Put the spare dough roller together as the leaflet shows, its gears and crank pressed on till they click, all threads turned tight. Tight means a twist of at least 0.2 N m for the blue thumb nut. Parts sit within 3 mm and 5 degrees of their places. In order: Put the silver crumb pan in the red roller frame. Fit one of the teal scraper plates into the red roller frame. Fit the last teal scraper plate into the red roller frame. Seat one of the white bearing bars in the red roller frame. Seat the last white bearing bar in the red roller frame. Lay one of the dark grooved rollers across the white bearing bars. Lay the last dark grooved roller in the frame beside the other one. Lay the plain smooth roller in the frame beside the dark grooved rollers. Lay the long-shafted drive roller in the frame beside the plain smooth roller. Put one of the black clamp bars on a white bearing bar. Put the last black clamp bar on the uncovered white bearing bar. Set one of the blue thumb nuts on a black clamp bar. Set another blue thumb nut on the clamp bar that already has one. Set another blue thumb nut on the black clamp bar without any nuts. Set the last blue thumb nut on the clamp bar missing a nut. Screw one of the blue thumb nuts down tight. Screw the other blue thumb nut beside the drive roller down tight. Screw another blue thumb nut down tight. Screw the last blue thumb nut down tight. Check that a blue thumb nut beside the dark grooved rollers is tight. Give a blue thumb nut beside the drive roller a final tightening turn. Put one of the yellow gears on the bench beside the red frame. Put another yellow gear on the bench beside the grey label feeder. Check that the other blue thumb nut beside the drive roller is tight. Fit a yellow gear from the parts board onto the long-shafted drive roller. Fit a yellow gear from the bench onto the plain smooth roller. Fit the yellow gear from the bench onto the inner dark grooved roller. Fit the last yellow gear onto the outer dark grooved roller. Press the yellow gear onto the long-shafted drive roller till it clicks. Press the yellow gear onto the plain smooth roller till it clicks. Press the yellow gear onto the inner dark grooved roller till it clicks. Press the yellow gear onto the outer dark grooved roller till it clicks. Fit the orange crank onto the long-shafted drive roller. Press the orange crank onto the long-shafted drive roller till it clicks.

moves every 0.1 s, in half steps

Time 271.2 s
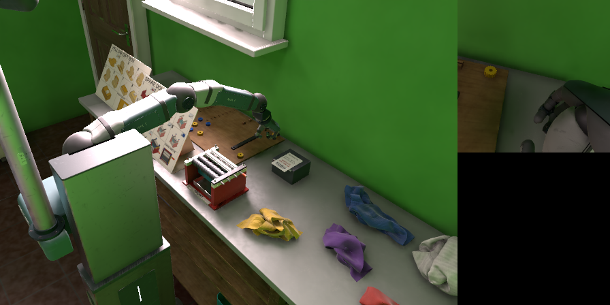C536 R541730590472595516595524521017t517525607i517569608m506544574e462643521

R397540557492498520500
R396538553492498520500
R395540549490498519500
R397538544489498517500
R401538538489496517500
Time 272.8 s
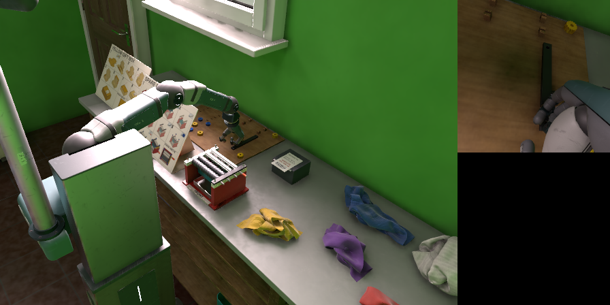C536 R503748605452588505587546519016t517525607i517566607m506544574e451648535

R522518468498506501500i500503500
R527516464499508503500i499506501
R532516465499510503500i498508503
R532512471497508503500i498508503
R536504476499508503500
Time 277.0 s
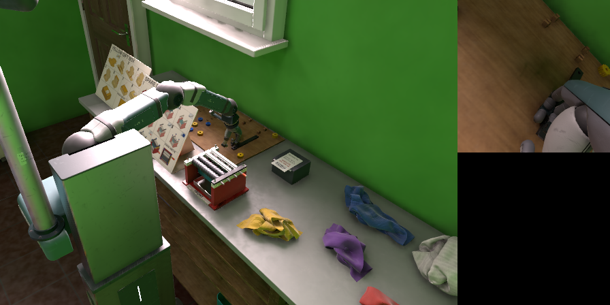C536 R506751602473593476567536565017t517524607i518569608m506544574e451649535

R524502472494478496500
R525502470493476494500
R528502471493476494500
R529502474493476494500
R528502477493474494500
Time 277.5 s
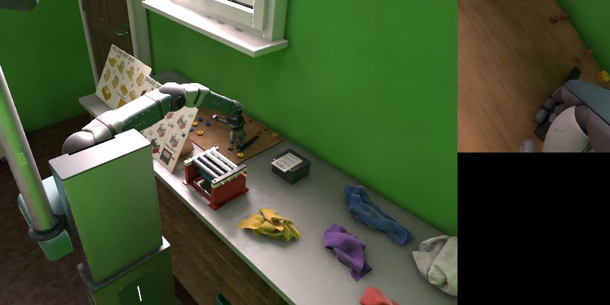C536 R512751595484593467554536576017t517525607i517568607m506544574e454649533

R530502478492472495500
R531502480492472495500
R532502484493474494500i499501500
R532502484493474494500
R533502486492474496500i499502501
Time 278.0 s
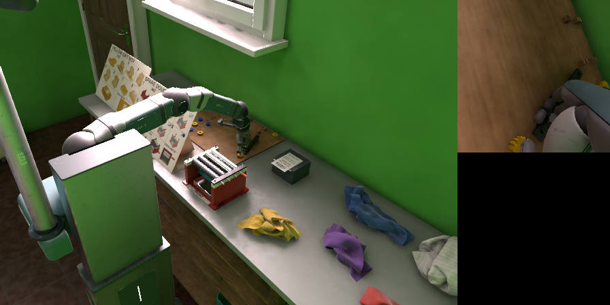C536 R520751591498592460536538585017t517525607i517568607m506544574e456654531

R534502488492474496500
R533502492494476496500
R531502493494476496500
R528502494494478496500
R515494494497486497500
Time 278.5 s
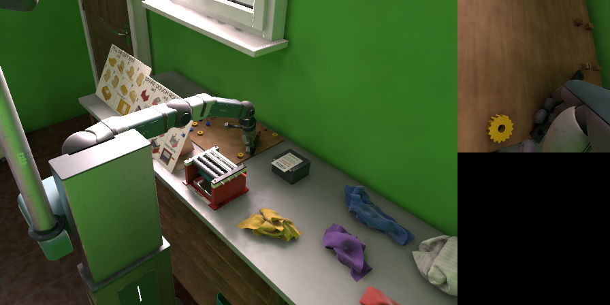C536 R528750589511589456519542589017t517525607i517569608m506544574e458664530

R502484493497494499500
R498472494
R497466497i500499499
R499476498
hold
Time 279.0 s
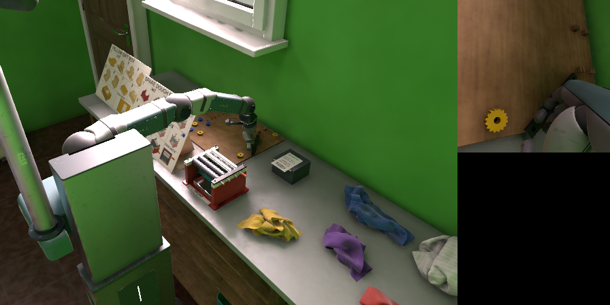C536 R528745589513589456517542589018t517524607i517570608m506544574e458657530

hold
R500500500
R502498499500502500500
R510496498506516500500
R520492497514534497500
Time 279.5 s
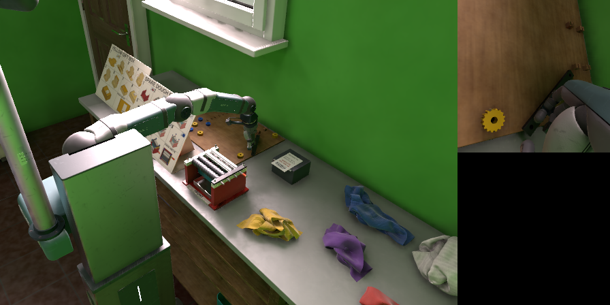C536 R530744588509590457524540589017t517524607i517569607m506544574e458657529

R533486496525554497500
R540480494531566497500
R542480493533568498500
R541482491535566498500
R534486494532554499500
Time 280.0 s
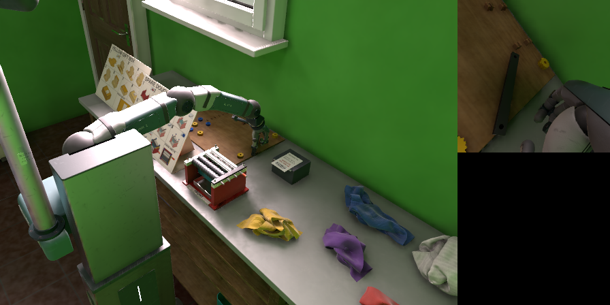C536 R538740588494598480566519572017t517524607i517569607m506544574e461649525

R526488495523540500500
R514494497513520500500
hold
R500500500500500500500
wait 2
B501500500
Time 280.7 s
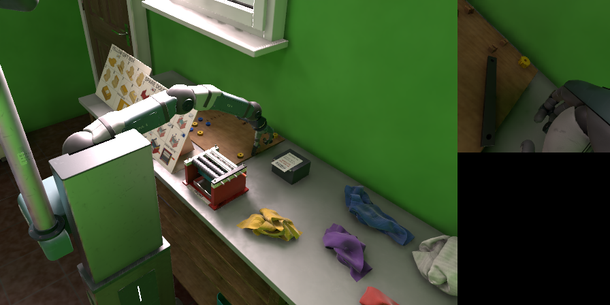C536 R542739588491599492578512561017t517524607i517569607m506544574e462646523

B509500500
B524500500
B540500500
B551500500
B554500500
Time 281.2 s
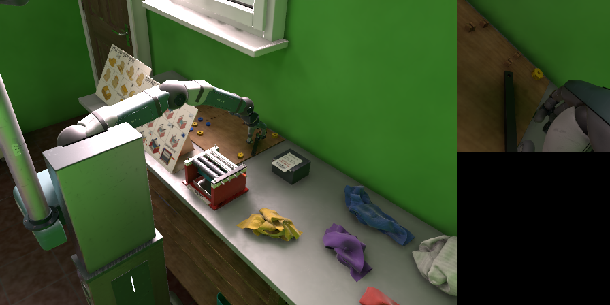C536 R532739599491599492578512561017t517524607i517569607m506544574e453646534

B550500500
B539500500
B522500500
hold
hold
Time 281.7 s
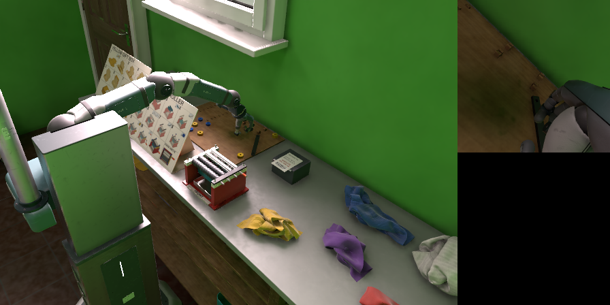C536 R522739612492599492578512561017t517524607i517569607m506544574e442646547

hold
hold
hold
hold
hold
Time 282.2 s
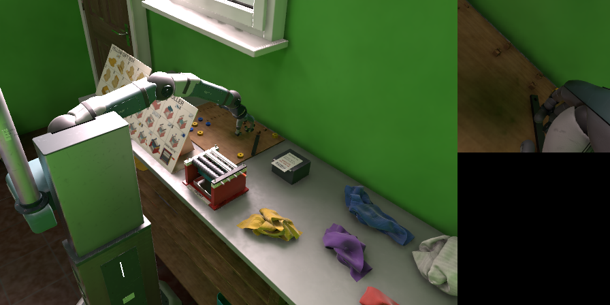C536 R522739611491599492578512561017t517524607i517569607m506544574e442646547

hold
hold
hold
R509506497509514501500
R521512494520532501500
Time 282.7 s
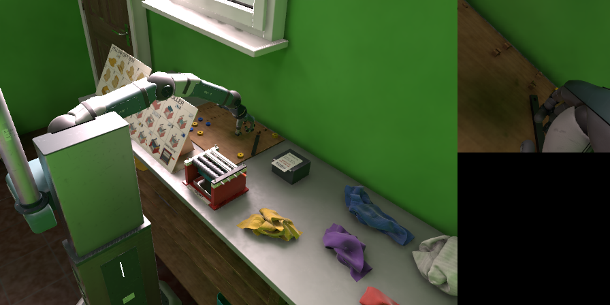C536 R523739611491599494580511559017t517524607i517569607m506544574e443646546

R533518492532548501500
R541522489541556502500
R544524486546560504500
R542524487548556504500
R536520489541546502500
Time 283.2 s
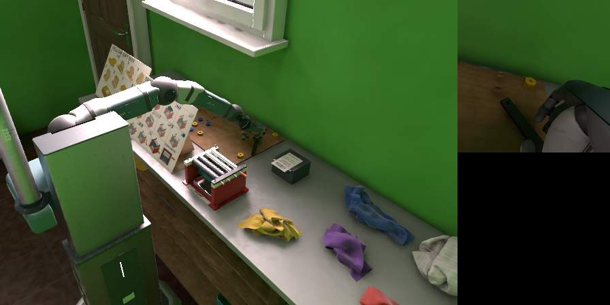C536 R533744610494594533599500517017t517524607i517569607m506544574e446649543

R524516491530532502500
R515506494518518502500
hold
hold
hold
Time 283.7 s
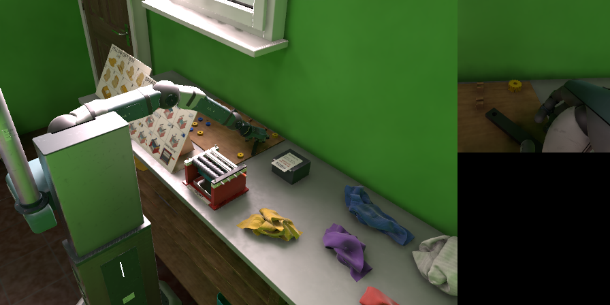C536 R536746610499588547600500501017t517524607i517569607m506544574e447652542

R500516500
R500532500
R500538500
R500534500
R500520500
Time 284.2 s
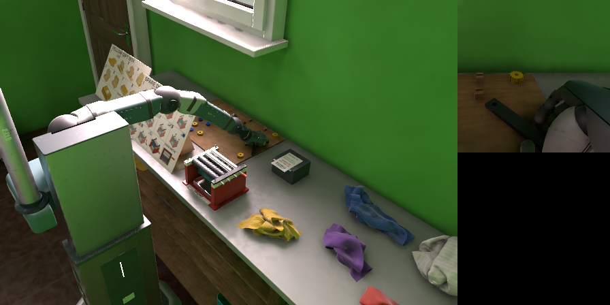C536 R537753610499588547600500501017t517524607i517569607m506544574e447658542

R499508498
Rt499500500
hold
Rt500505500i501495500
hold
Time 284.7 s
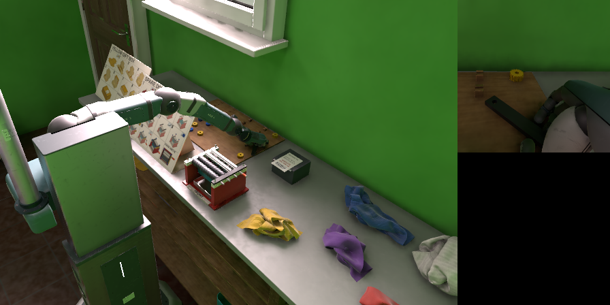C536 R536753610499588547600500501015t518526606i518567607m506544574e447658542

hold
Ri500496500
Ri500496501
Rt499502501i500496501
Rt499503500i500496500
Rt499499500i500499500
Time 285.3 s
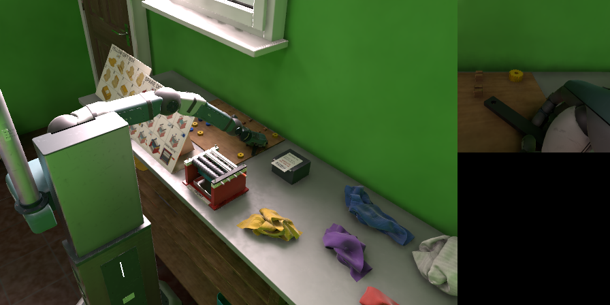C536 R537753610500588547600500501008t518530607i518562608m506544574e447658542

Rt499501499i500498499
Rt500503498i501496498m500500497
R498502501
R498482501t500504499m500500497
R498456501i500496499m500500497
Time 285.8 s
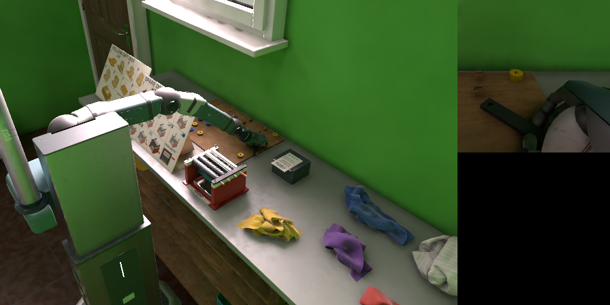C536 R537753609499588547600500501006t518532606i518561607m506544571e447657542

R500422500
R500400500t500501500m500500497
R500390500t500502499m500500497
R498394501i501495498m500500497
R498412501t500503499m500500497
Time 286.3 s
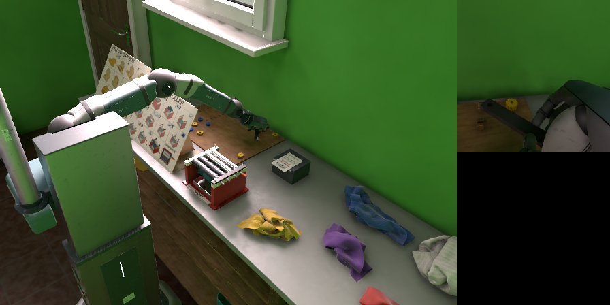C536 R537729610500588547600500501006t518532606i518561608m506544566e444638540

R498434501m500500497
R501464502m500501498
Rt500503498m500501498
R500500500
hold
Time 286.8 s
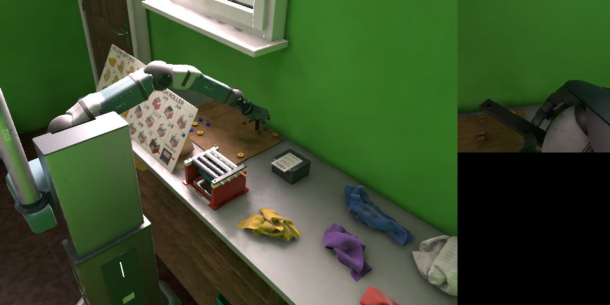C536 R537720610499588547600500501006t518532606i518561608m506545563e443633540

B501500500
B507500498
B519500496
B534500493
B547500490
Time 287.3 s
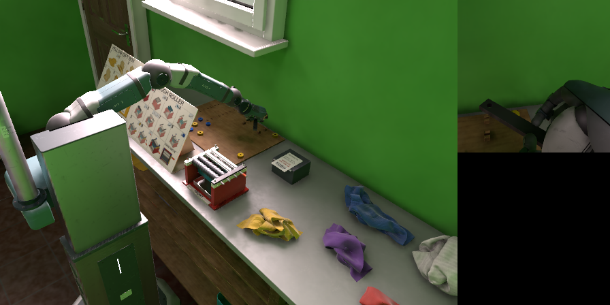C536 R534720613500588547600500500006t518532606i518561608m506545563e439633544

B557499487
Rt501502499 B563499485
Rt500500499i500497498m500500501 B565499486
Rm500499503 B563499488
Rm500499504 B559499488
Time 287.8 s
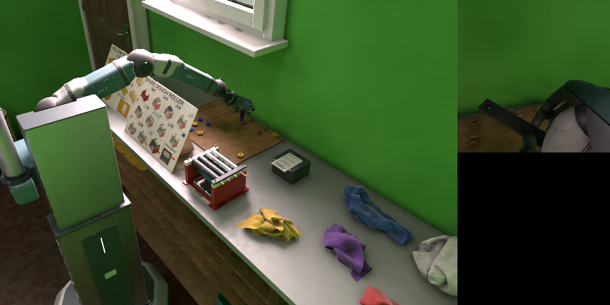C536 R520720631502588547600500496007t518531606i518561608m506545564e422633566

B551499490
B540500492
B526500495
B512500497
Rt500502500m500500501 B503500493
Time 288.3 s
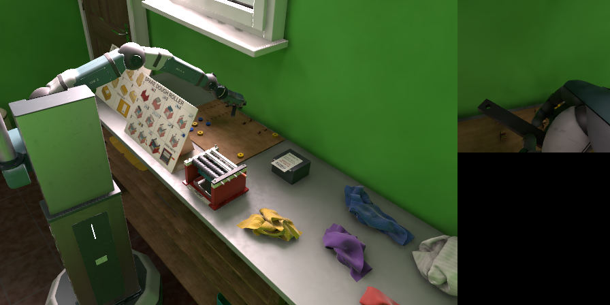C536 R512720642503588547600500493006t518531606i518561608m506544567e413633580

Rt500502499i501497498m500501500 B499500485
Rt500503499i501496498m500500499 B499500472
R500500500m500501498 B500500460
Rm500500498 B500500449
R501500497t500501499i500498499 B500500440
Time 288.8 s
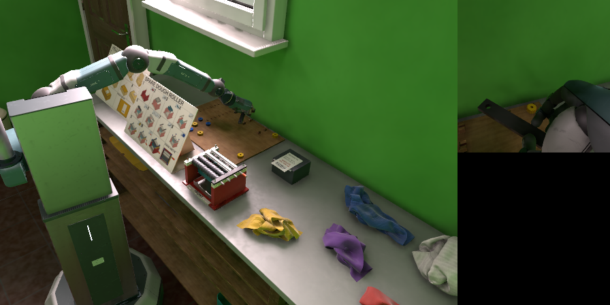C536 R522720627507588546599500484006t518531607i518560607m506544566e418633572

Rm500500501 B500500432
R501498497500500500500m500500502 B500500426
B500500421
B500500418
B500500418
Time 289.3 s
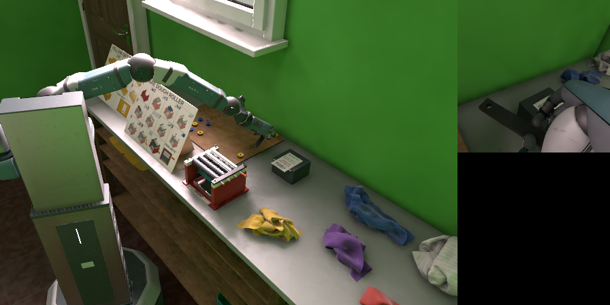C536 R543720574520588542590500457006t518531607i518561607m506544567e427633553

Rt500502498 B500500419
Rt500501499 B500500422
B500500427
Rm500500501 B500500435
B500500443
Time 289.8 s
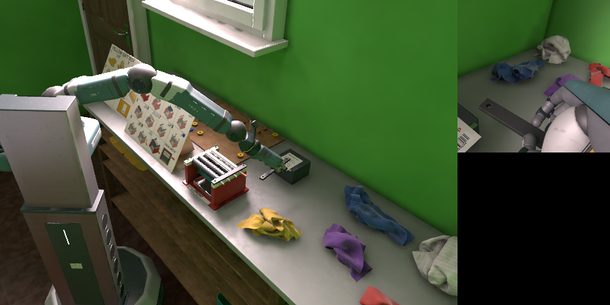C536 R547720521531588535575500434006t518532606i518561608m506544567e431633532

B500500453
R499500502 B500500463
Rt500502499i501497499 B500500475
Ri501496499m500500499 B500500488
R501498503m500500498 B506500497
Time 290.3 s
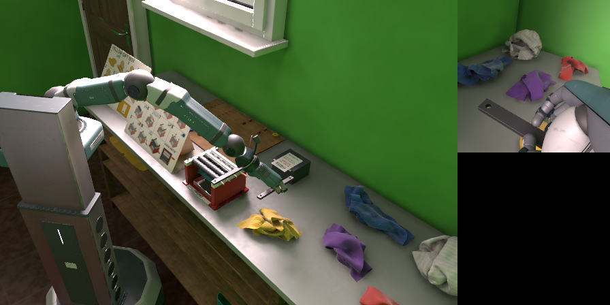C536 R545720498535588531567500426006t518532607i518561608m506544567e431633522

Rt500501499i500498499m500500499 B517500501
B526500501
Rm500500501 B525500501
R498500499
R497500492500500500500
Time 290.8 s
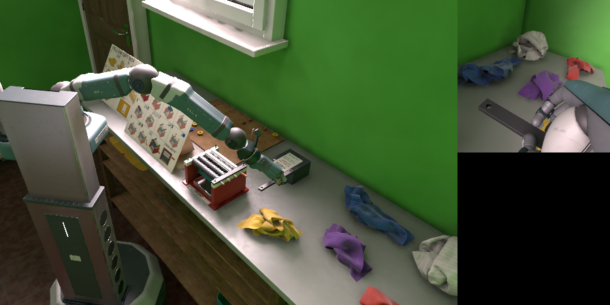C536 R547720509535588531567500426006t518532607i518561608m506544567e432633532

hold
Rt500502499i501497499
Rt500502498m500500499
Rt500503498i501496498m500500498
Rm500500497
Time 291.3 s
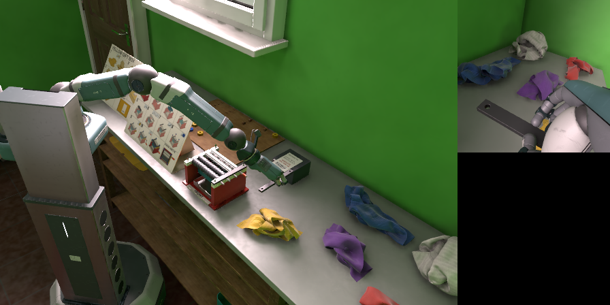C536 R547720507535588531567500426006t518532606i519561608m506544566e432633531

hold
Rm500501498
hold
hold
R489494511
